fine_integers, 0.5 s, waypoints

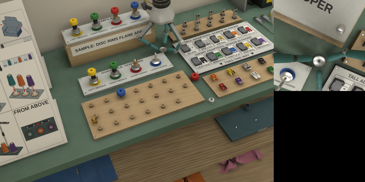R 124 -814 -20, 0 0 -100, -100 -5 0, 39, tips 0 -26 167, 22 13 167, -22 13 167. Base. Camera 368 112 732, -10 -71 -70, -97 22 -9
12356,-81373,-2007,22784,-21618,-2,3851,0,-2569,16746,2249,1273,16709,-2209,1261,16714,0,0,0

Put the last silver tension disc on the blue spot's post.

12412,-81424,-2784,22788,-21618,-1,3733,0,-2554,16741,2149,1273,16709,-2109,1261,16714,4,5,2
